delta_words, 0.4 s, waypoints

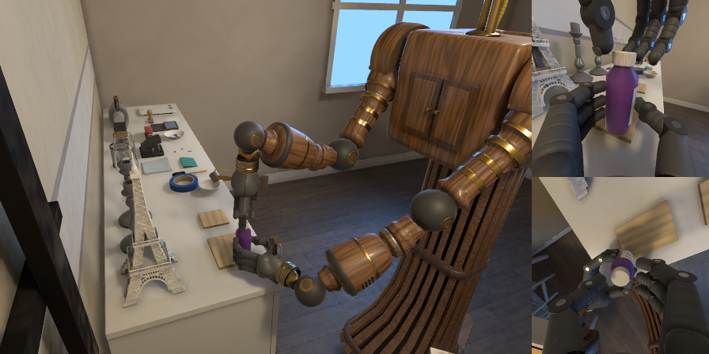R -42 550 782, -5 99 -12, 1 12 99, 43, tips 0 -30 144, 23 31 146, 0 30 146, -23 31 146. L -36 627 775, -70 0 71, 71 0 70, 35, tips 0 26 145, 23 -26 147, 0 -26 147, -23 -26 147. Camera 707, 2 47 88, 100 -3 0

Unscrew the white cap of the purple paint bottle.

R left 5 down 5 away 2 tipaway 5 cw 33 tipright 5 close 9t500502500i500496500m500496500r500495500 L right 0 close 15t500472488i500517495m500517495r500517495
